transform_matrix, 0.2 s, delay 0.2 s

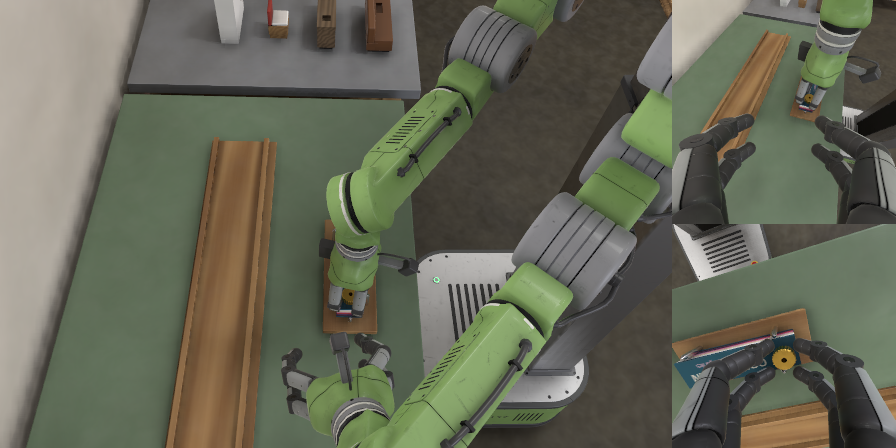R 422 219 67, 0 0 -100, 25 97 0, 20, tips 18 -18 147, 18 18 147, -18 18 147, -18 -19 147. L 458 383 200, 17 -69 -70, -97 -24 0, 67, tips 18 42 147, 18 -41 147, -18 -42 147, -18 42 146. Base. Camera 476 651 931, -3 -55 -84, -100 2 3
right matrix: -0.968 0.251 0.001 0.422 0.251 0.968 -0.002 0.219 -0.001 -0.001 -1.000 0.067; gripper: 0.020; thumb: 0.018 -0.018 0.147; index: 0.018 0.018 0.147; middle: -0.018 0.018 0.147; ring: -0.018 -0.019 0.147
left matrix: 0.168 -0.972 0.166 0.458 -0.683 -0.236 -0.691 0.383 0.710 0.003 -0.704 0.200; gripper: 0.067; thumb: 0.018 0.042 0.147; index: 0.018 -0.041 0.147; middle: -0.018 -0.042 0.147; ring: -0.018 0.042 0.146
base: 0.000 0.000 0.000

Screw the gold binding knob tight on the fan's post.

right matrix: -0.823 -0.568 0.000 0.422 -0.568 0.823 -0.002 0.219 0.001 -0.001 -1.000 0.067; ring: -0.018 -0.018 0.147
left gripper: 0.068; index: 0.018 -0.042 0.147; ring: -0.018 0.042 0.147
